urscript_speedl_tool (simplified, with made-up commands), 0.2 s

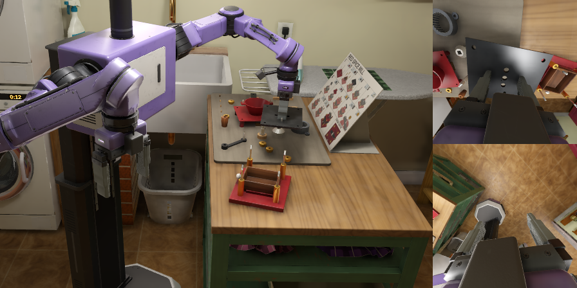R -165 542 829, 0 100 0, -62 0 -78, 94. L 254 675 1481, 0 100 1, -16 1 -99, 59. Base. Camera 851, 2 48 88, 100 -4 0

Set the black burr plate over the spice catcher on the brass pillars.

right: speedl(in_tool([0.000, 0.000, 0.000, 0.00, 0.00, 0.00]), a=5)
right: rq_move(0)
left: speedl(in_tool([-0.009, 0.235, -0.003, 0.01, -0.02, 0.11]), a=5)
left: rq_move(72)
set_base([0.000, 0.000, 0.00])
